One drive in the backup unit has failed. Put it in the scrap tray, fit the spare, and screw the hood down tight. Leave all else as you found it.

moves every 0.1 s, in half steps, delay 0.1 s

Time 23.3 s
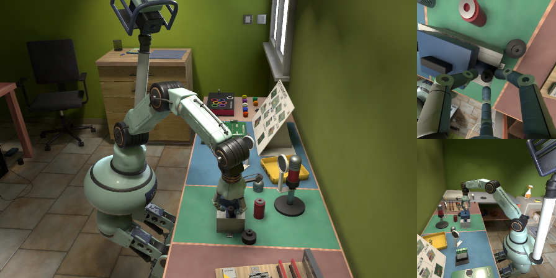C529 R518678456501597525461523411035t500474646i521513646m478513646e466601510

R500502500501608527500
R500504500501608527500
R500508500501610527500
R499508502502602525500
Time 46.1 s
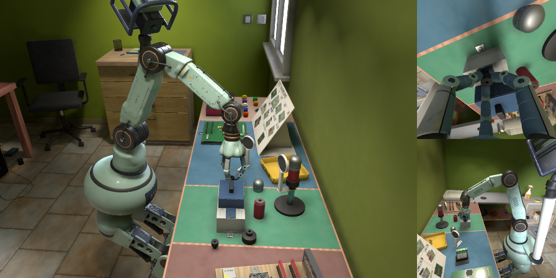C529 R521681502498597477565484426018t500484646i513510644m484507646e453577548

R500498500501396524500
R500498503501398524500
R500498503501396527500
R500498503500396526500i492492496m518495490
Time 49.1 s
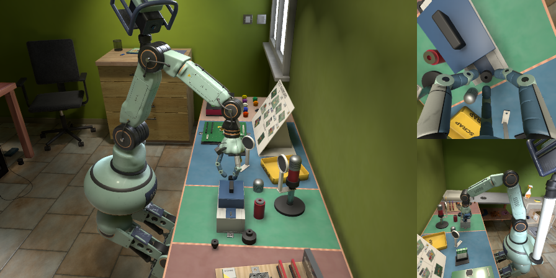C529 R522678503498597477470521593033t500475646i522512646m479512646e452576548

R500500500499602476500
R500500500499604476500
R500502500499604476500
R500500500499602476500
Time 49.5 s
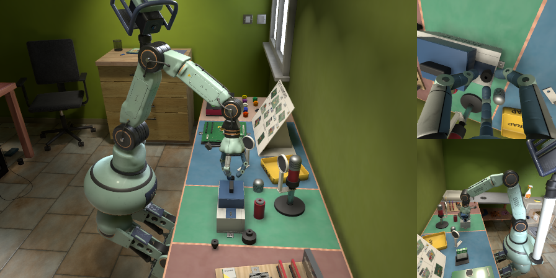C529 R522678503498597477547521586034t500475646i522513646m479512647e452576548

R500500500499604476500
R500500500499604476500
R500500500499602476500
R500500500499602476500
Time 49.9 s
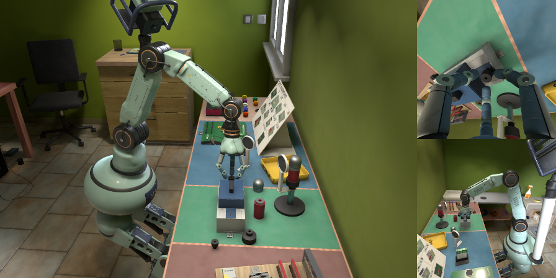C529 R522678503498597477596509527034t500475646i522513646m479512647e452577548

R500500500499604476500
R500500500499602476500
R500500500498604475500
R500500500498604475500
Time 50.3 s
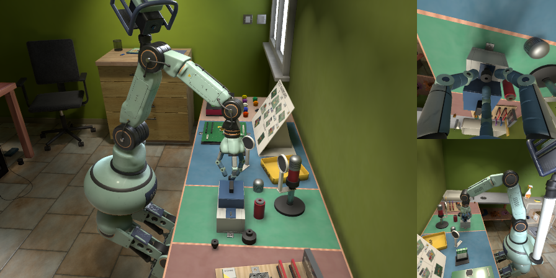C529 R522678503498597477588491453034t500475646i522513646m479512647e452577548

R500500500499602476500
R500500500499602476500
R500502500499604476500
R500506500499604476500
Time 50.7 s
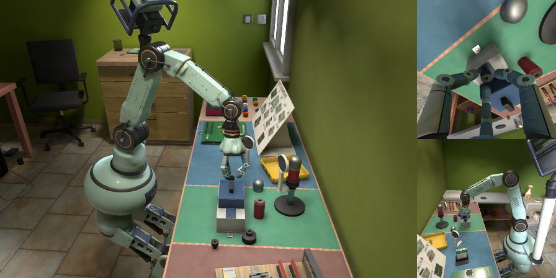C529 R522678503498597477528478406034t500475646i522513646m479512647e452576548

R498508499499602476500
R498508499498596477500
R500506500499560486500
R500502500499522494500
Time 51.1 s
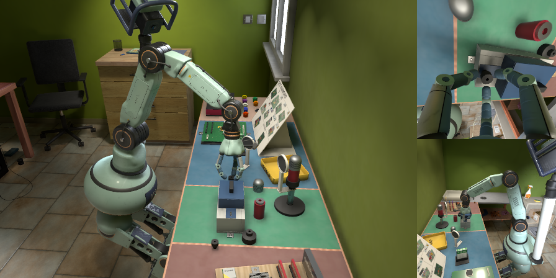C529 R521680503498597477453479414034t500475646i522513646m479512647e453577548

R500500500
hold
Rt500504500i496498500m504498500
R500502500
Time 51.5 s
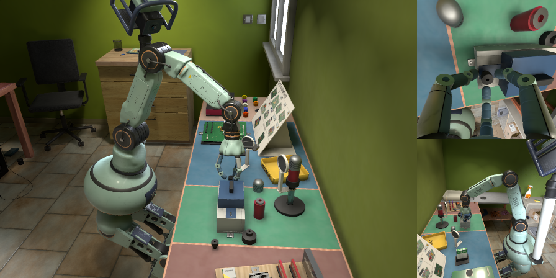C529 R521680503498597477444480419034t500475646i522513646m479512647e453577548

R498506499500498500500t500505500i496498500m504498500
R498504499500490503500t500505500i496498500m504498500
R501502498501474506500t500501500i499499500m501499500
R502500501500442513500t500503498i495497497m505497497
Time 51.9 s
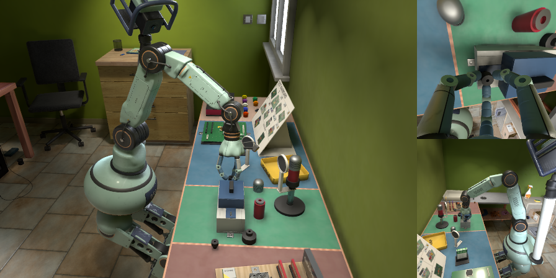C529 R521681502498597477450479416023t500481647i518510647m483510647e453577548

R500500500501414521500t500506497i490494495m509495495
R500500500501400524500t500508497i490494495m510495495
R500498500501398524500i489493495m511495495
R500498500502396525500t500508497i489492495m513494494
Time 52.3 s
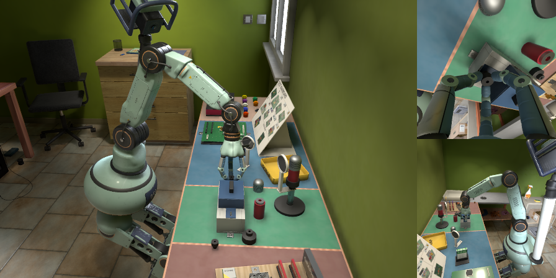C529 R521681502498597477512477403018t500484645i515510645m484507645e453577548

R502498501502396525500t500509496i488491493m515493492
R502498501501396524500t500510495i487490493m517493491
R502498501501396524500m518494491
R500498503501398524500
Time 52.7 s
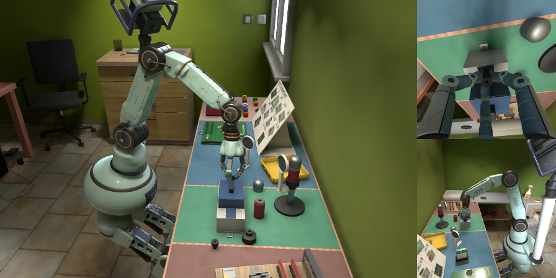C529 R521681502498597477580487441017t500484645i513509645m483506646e453577548

R500498503501396524500i489491494m519495490
R500498503500398526500
R502498501500396526500
R502498501501398527500t500511494i491491495m520496490
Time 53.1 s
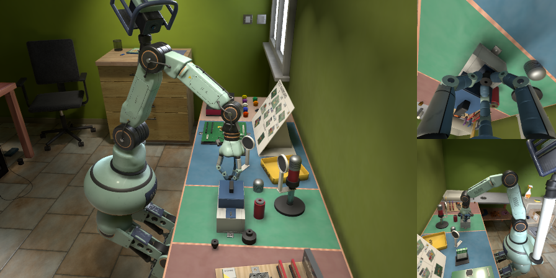C529 R521681502498597477599505513017t500483646i512509644m483505646e453577548

R500498503501396527500
R500498503501394524500
R499498502501398524500t500513493i491493496m519498491
R499498502500396526500
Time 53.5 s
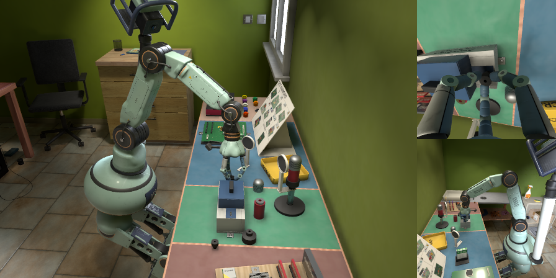C529 R522681502499597478559519578017t500482646i514507644m485505645e453577548

R499498502500396526500
R499498502500398526500t499514493m517499493
R499498502500396526500
R499498502501396524500i487494494m515498494
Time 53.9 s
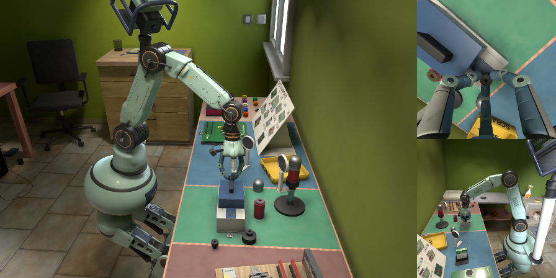C529 R522681502498597477484522596017t500482646i516507645m487506644e453577548

R499498502501396524500
R499498502499396523500i485494493m512496495
R499498502499404523500
R497498500499440514500i483494491
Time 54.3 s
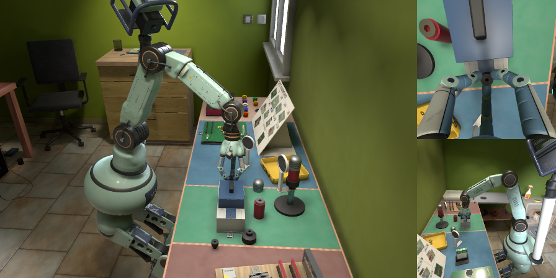C529 R522681503498597478418511557017t500483646i517507646m488507644e453577548

R500498500499478504500
Rt500511494i485495493m508497497
Rt500510495i487495494m507498498
Rt500509495i488496494m506498498
Rt500509496
Ri487496494
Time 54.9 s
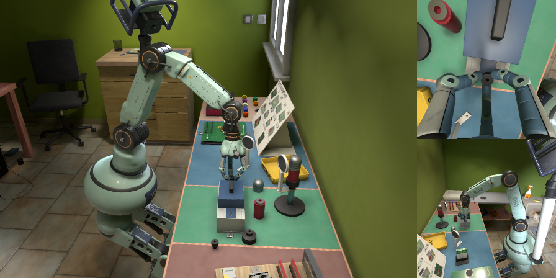C529 R522681503498597477409508541018t500483646i517508647m487507644e453577548

R497498500
hold
Rt500510495i486495493m506497498
Rt500511494i485494492m508496497
Rt500513493i483493491m510495496
Rt500506497i491497496m505498498
R499496502t500499500i501500500m500501500
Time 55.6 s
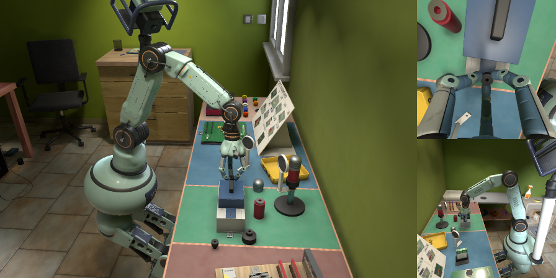C529 R522681503498597477409508541017t500483646i517508647m487507644e453577548

R499494502498508499500t500498500i502501500m498502500
R499490502498520496500t500496500i504502500m497503500
R500490500499542489500t500494500i505504500m494504501
R500490500500574482500i504503500
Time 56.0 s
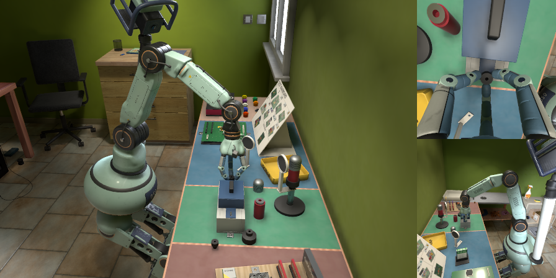C529 R522680503498597477412509547023t500480646i519509647m485508644e452577548

R500494500499596479500i502502500m495503502
R500496500498602477500
R502500501499602476500i499501500
R500500500499602476500
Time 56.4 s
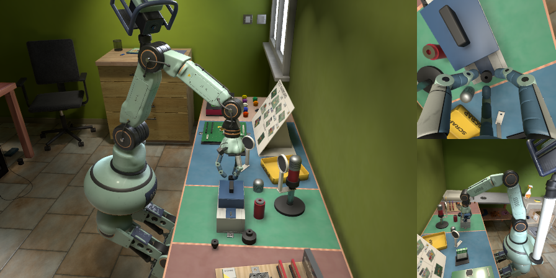C529 R522678503498597477461521590034t500475646i523512647m479512646e452576548

R500500500499604476500m499501500
R500500500499602476500
R500500500499602476500
R500500500499604476500
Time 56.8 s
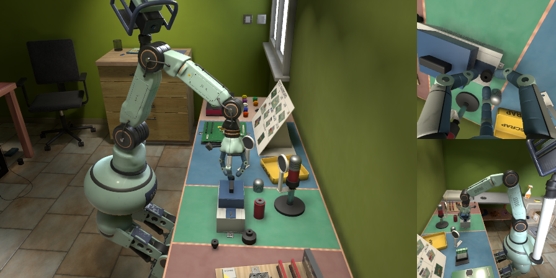C529 R522678503498597477538522590035t500475646i522513647m478513646e452576548

R500500500499604476500
R500500500499602476500
R500500500499602476500
R500500500498604475500
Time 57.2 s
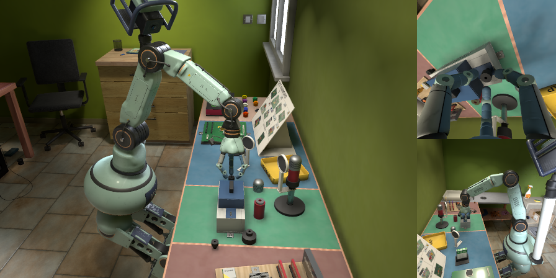C529 R522678503498597477592511537035t500475646i522513647m478513646e452576548

R500500500498604475500
R500500500499602476500
R500500500499602476500
R500500500499602476500
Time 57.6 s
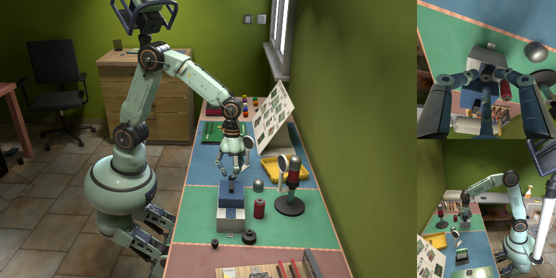C529 R522678503498597477592493462035t500475646i522513647m478513646e452576548

R500500500499604476500
R500500500499604476500
R500502500499602476500
R500504500498602475500
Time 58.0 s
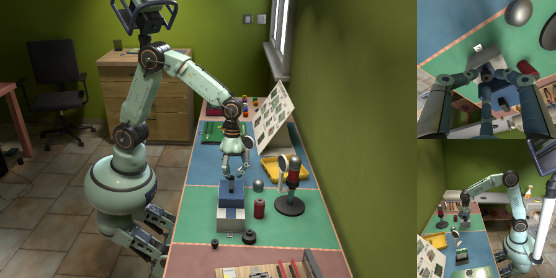C529 R522678503498597477537479409035t500475646i522513647m478513646e452576548

R500506500498602475500
R500508500499602476500
R498508499500580482500
R498504499499538492500
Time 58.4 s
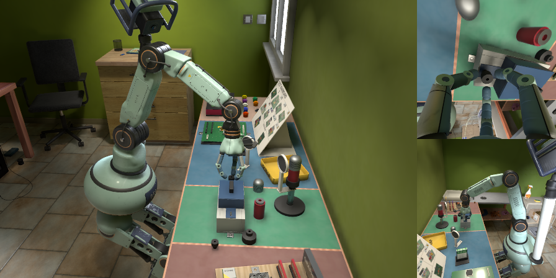C529 R522679503498597477460478411035t500475646i522513647m478513646e452577548

R500500500500510497500
hold
hold
R500504500t500505500i495497499m504498500
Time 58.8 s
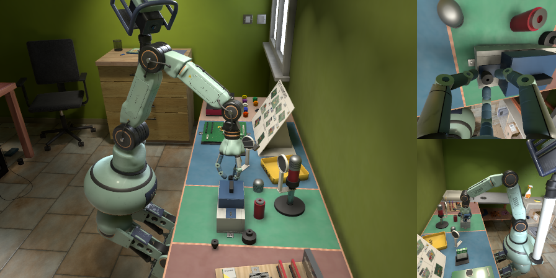C529 R522680503498597477444480420035t500475646i522513647m478513646e453577548

R500506500500498500500
R500504500500490503500t500505500i495497500m504498500
R500502500501474506500t500504500i496498500m504497500
R500500500500442513500t500503500i501500500m504497500
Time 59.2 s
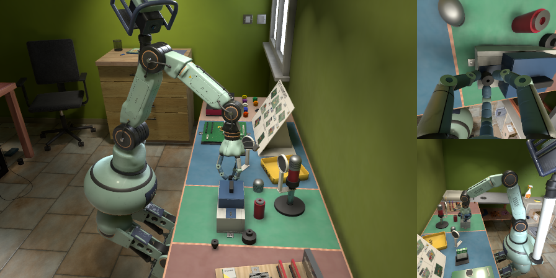C529 R522681503498597477449479416025t500480646i518510647m482511646e453577548

R500500500501412521500t500502499i496497498m503498498
R500500500501398524500t500506497i491494495m508496495
R500500500501396524500t500510495i485491492m514493492
R500498500502396525500i486491492
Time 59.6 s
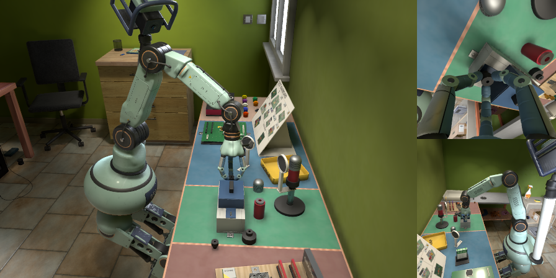C529 R521681502498597477513477404019t500484645i515509646m484508645e453577548

R502498501502396525500
R502498501501396524500m515494492
R500498500501396524500i489492494m516495492
R502498501500394526500m517496492
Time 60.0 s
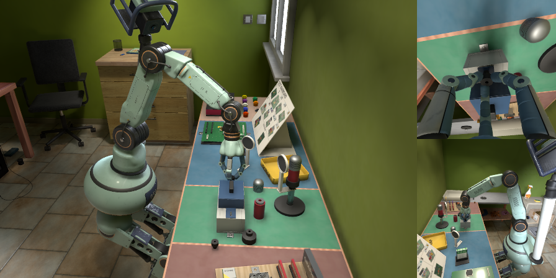C529 R521681502498597477580488441018t500484645i513509644m483506646e453577548

R502498501501402524500i490492495
R502498501500438516500
hold
Rt500510495i491493496m517498492
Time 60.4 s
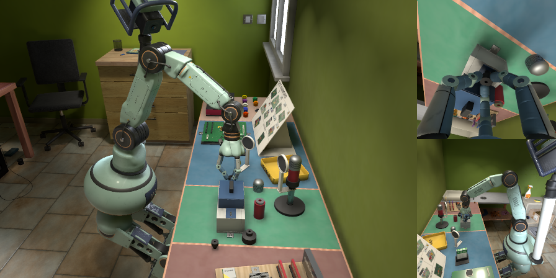C529 R521681502498597477600501493018t500483646i513508644m483506646e453577548

hold
Rt500508496i493495497m512497494
R500496503t500503499i497498499m504499498
R500496500t500499500i501501500m499500500
R500494500t500497500i503502500m498502500
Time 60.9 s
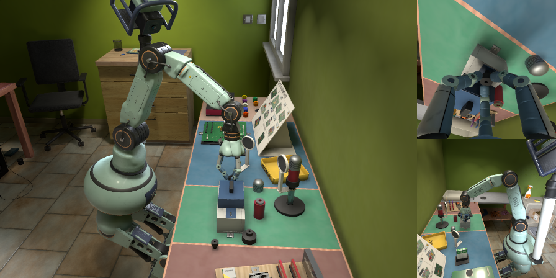C529 R521681502498597477600501494019t500483646i513508644m482506646e453577548

R500494500500500500500t500495500i504502500m496503500
R500494500507496501500i503502500
R500496497516490500500t500496500i503501501m498502500
R499498494528482500500i503501502m499503501
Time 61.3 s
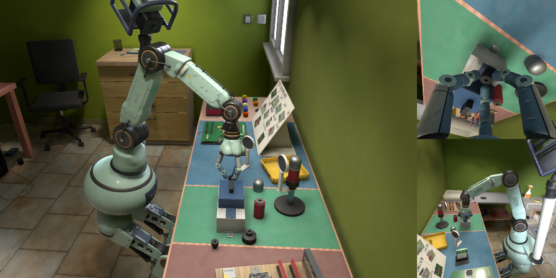C529 R522679503498598479600501495027t500478646i517510644m479508646e452577548

R499502492538474500500t500498500i503501502m500503501
R501502493527480499500i503501501
Rm500502500
Ri501501500
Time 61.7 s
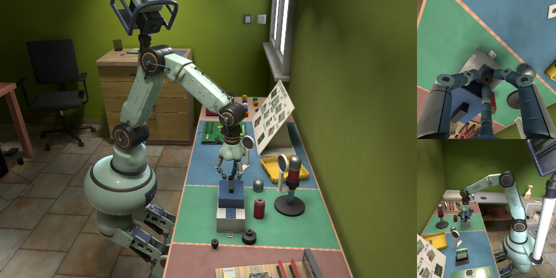C529 R522679502500600500600500510031t500475646i520512646m480511646e454578544

Rm498502500
R500502500m498501500
hold
R500502500502500501500m497501501
R498504499
hold
